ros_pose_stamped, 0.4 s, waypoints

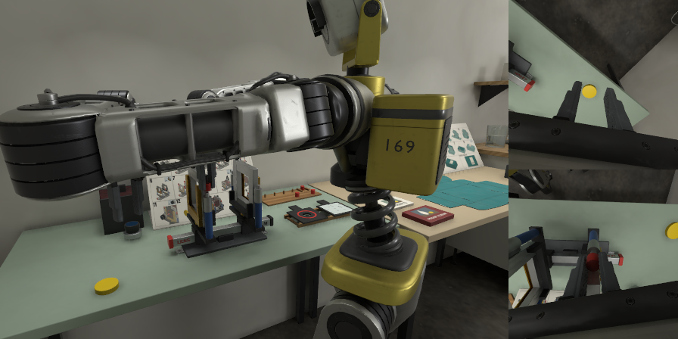R 380 97 225, -1 1 -100, 21 98 0, 18. L 380 319 222, 0 0 -100, 0 100 0, 34. Base. Camera -161 613 450, 58 -78 -24, -80 -60 -1
right_pose: {position: {x: 0.3805, y: 0.0974, z: 0.2254}, orientation: {x: -0.106, y: -0.994, z: -0.002, w: 0.006}}
right_gripper: {position: 0.0176}
left_pose: {position: {x: 0.3796, y: 0.3195, z: 0.2224}, orientation: {x: 0.002, y: 1.000, z: -0.001, w: 0.000}}
left_gripper: {position: 0.0338}
base: {forward: 0.0000, left: 0.0000, turn_left: 0.000}

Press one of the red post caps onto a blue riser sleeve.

right_pose: {position: {x: 0.3806, y: 0.0984, z: 0.2172}, orientation: {x: -0.106, y: -0.994, z: -0.002, w: 0.006}}
right_gripper: {position: 0.0000}
base: {forward: -0.0002, left: 0.0001, turn_left: 0.000}
